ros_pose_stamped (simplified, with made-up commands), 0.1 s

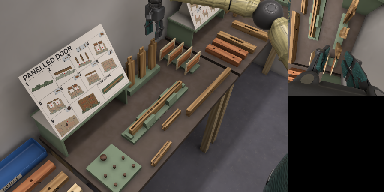R 949 -349 292, 0 1 -100, 100 -6 0, 46. Camera 285 661 1187, 38 -54 -75, -81 -58 0
pose: {position: {x: 0.9485, y: -0.3487, z: 0.2922}, orientation: {x: -0.730, y: -0.684, z: -0.004, w: 0.006}}
gripper: {position: 0.0460}

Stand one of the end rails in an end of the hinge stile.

pose: {position: {x: 0.9610, y: -0.3630, z: 0.2745}, orientation: {x: -0.730, y: -0.684, z: -0.003, w: 0.002}}
